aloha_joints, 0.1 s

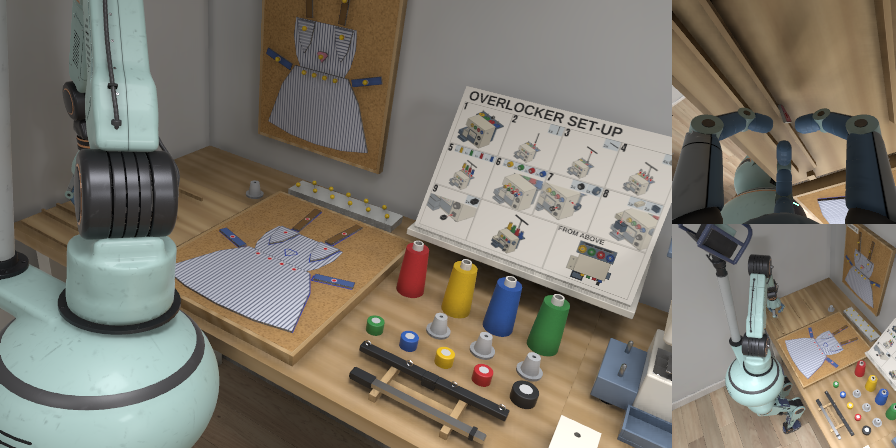R joints -56 31 118 -16 28 132, 214 360 21, 0 -1 -100, 48 -88 1, 28, tips 0 -22 133, 19 11 132, -19 11 133. Torso joints 262. Base. Camera -525 -574 668, 78 40 -49, 50 -86 9
[-0.979, 0.541, 2.059, -0.279, 0.481, 2.300, 0.20, 0.000, -0.022, 0.133, 0.019, 0.011, 0.132, -0.019, 0.011, 0.133, 0.262, 0.000, 0.000, 0.000]

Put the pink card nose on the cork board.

[-0.975, 0.581, 2.054, -0.297, 0.448, 2.316, 0.20, 0.000, -0.021, 0.132, 0.019, 0.011, 0.132, -0.019, 0.011, 0.132, 0.262, 0.000, 0.000, 0.000]
